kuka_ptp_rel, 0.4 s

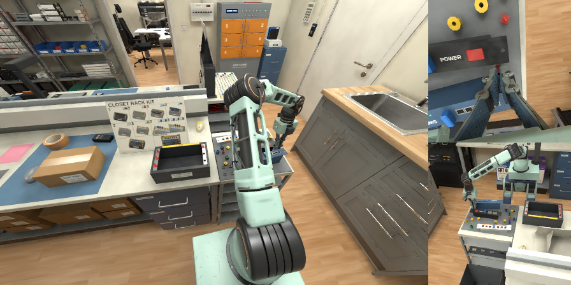R joints 3 61 -58 85 48 67 108, 454 -347 65, -11 -1 -99, 6 -100 1, 4. Torso joints 399. Base. Camera -1 118 676, 67 -14 -72, -21 -98 0

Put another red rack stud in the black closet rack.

PTP_REL {A1 -9.09, A2 -6.73, A3 -3.14, A4 5.89, A5 -4.10, A6 0.76, A7 -4.81}
GRIP(0.0)
